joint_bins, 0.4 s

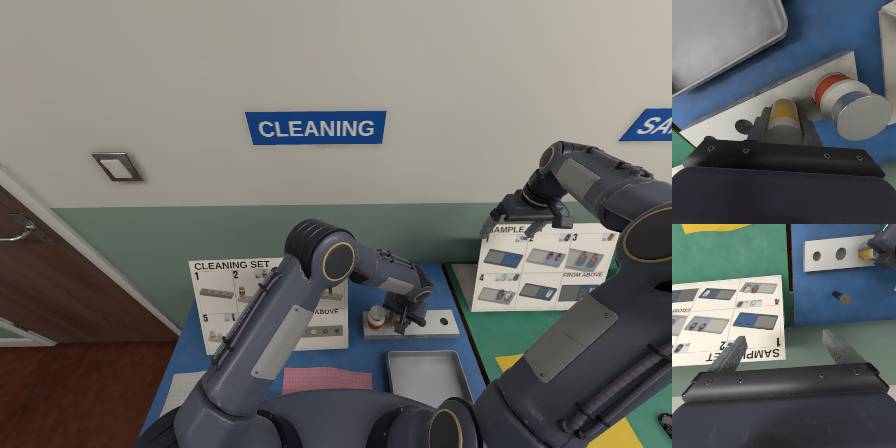R joints 18 22 -7 74 -14 72 -22, 483 -460 323, 8 0 -100, 0 100 0, 110. L joints -43 77 8 77 -33 45 43, 378 -205 52, 3 -2 -100, 51 86 0, 37. Torso joints 589. Base. Camera 54 -5 805, 70 -2 -71, -2 -100 0

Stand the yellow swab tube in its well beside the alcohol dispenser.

128 128 128 128 128 128 128 255 128 129 128 127 128 128 128 119 128 128 128 128
